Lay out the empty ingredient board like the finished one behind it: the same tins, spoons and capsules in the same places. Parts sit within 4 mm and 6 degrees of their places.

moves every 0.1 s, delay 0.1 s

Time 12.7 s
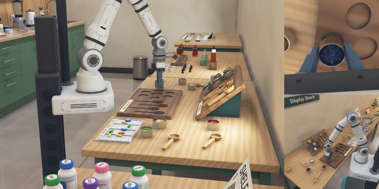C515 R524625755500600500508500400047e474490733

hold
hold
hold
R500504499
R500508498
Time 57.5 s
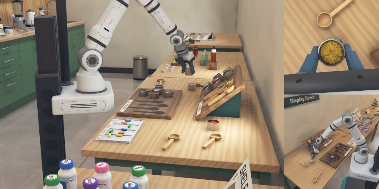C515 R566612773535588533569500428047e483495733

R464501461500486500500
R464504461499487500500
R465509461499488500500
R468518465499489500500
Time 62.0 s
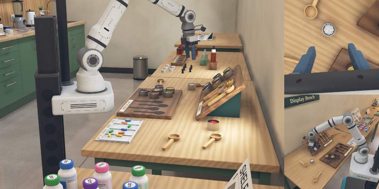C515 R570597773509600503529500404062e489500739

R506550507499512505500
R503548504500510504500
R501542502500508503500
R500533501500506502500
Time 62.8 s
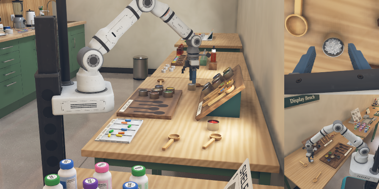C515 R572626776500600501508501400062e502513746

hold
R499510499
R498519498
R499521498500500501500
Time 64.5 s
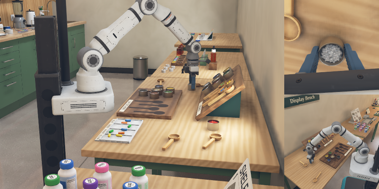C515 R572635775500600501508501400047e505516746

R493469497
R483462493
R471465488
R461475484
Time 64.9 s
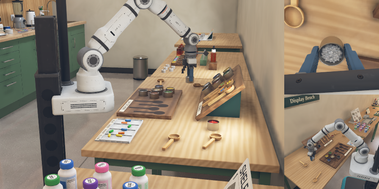C515 R565620772500600501508501400047e495505742

R455485482
R452493481
R451497480
R451499480
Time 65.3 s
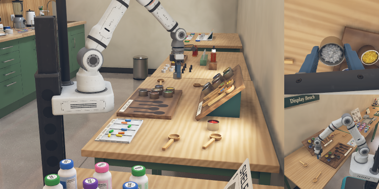C515 R547616765500600501508501400047e484496738

R452500480
R452500481
R452502481
R452505481
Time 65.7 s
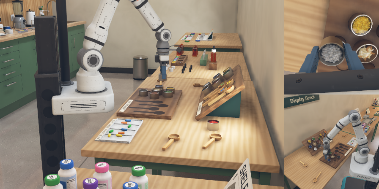C515 R523616755500600501508501400047e467487730

R456512482
R462520484
R472524489
R485523494
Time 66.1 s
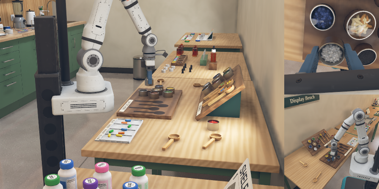C515 R508622749500600501508501400047e461485728

R494517498
hold
R500501500
hold
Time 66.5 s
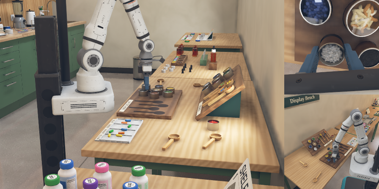C515 R505628748500600501508501400047e466487730

hold
hold
R500503500
R500507500499500499500
R500508500
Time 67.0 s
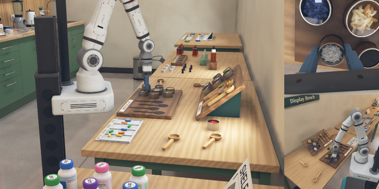C515 R506628748500600501508501400047e466487730

R499507500
R499504499
hold
R500501500
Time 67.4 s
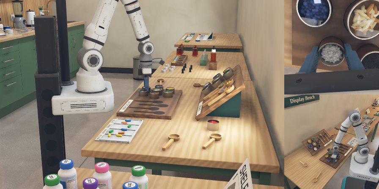C515 R505631748501600500508500400047e469488732

hold
R500501500500500500516
hold
hold
hold
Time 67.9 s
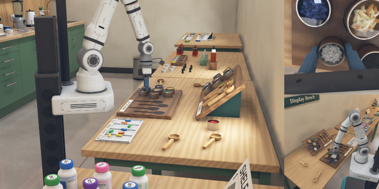C515 R505632748500600500508500400058e469488732

hold
hold
R500498500
R501487502500499500500
R502475506500496501500
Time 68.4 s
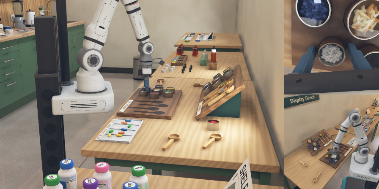C515 R505631748500600500508500400063e469488732

R506470519500487502500
R512473534500478503500
R517482544499472503500
R517491547498470503500
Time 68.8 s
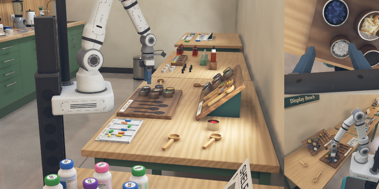C515 R509619758498600499531500405063e462486733

R517496546498469503500
R517499545498469504500
R517500544498469503500
R517501544498469502500
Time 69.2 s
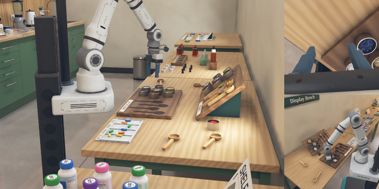C515 R516618778494600493571500429063e470492745

R517502544497469502500
R518505545497469502500
R518513544497471501500
R516520539497475500500
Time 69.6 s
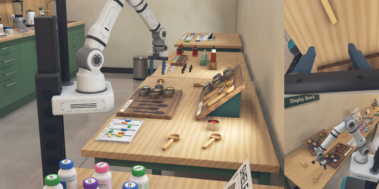C515 R523619796495599487593500464063e476498755

R511523526499483500500
R506522513500490500500
R502514504500496500500
hold
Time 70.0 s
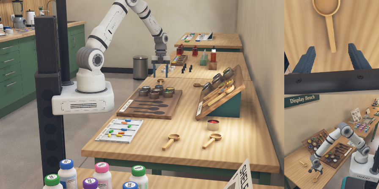C515 R528628807498599483600500491063e481508766

hold
hold
hold
R500509500500499500466
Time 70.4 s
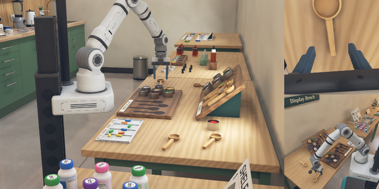C515 R528629808499599483600500492063e482508767

R500517500
R500518501
R500513501
R500507500
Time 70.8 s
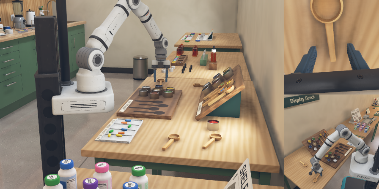C515 R528635808499599483600500493053e484511769

hold
R500500500
hold
hold
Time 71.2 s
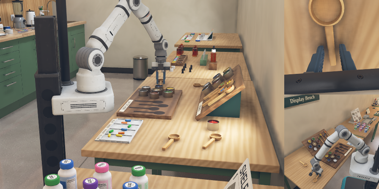C515 R528637808499599483600500493029e484512770

hold
R500500500500500500480
hold
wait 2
R499499500
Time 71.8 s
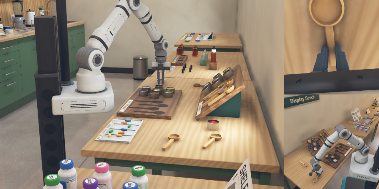C515 R528637808499599483600500493013e484512770

hold
R500492499
R500480499500501500500
R498468492500505500500
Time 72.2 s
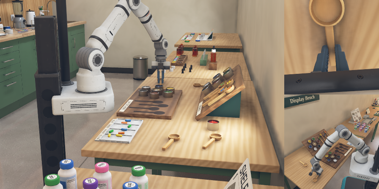C515 R528634808499599483600500493012e484511769

R494461481500511500500
R491464469500516500500
R489474459500518500500
R489486455500519501500
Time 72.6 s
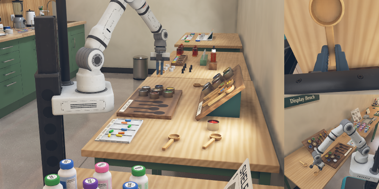C515 R525620798496599484597500475012e478502760

R489493455499519501500
R489497457499519500500
R488499459500519500500
R489500460500518500500
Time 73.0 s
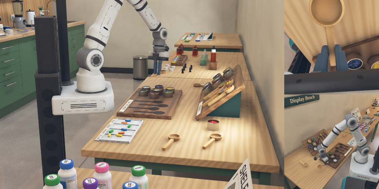C515 R521617779491599486586500448012e473494748

R490500460499518500500
R490500461499519500500
R490500462500519500500
R490500462500519500500
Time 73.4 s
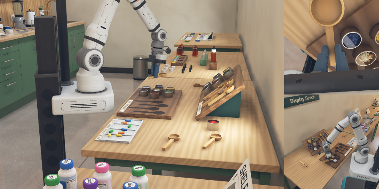C515 R516617760487599489565500424012e469489736

R490500462500518500500
R490500462499518500500
R490499462499519500500
R490500461500519500500
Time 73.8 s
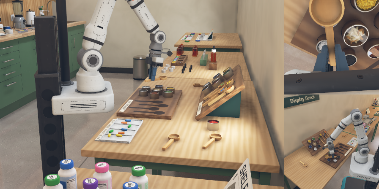C515 R512617745485599493545500410012e466487729

R490500460500518500500
R490500459499518500500
R490500458499519500500
R489501457500519500500
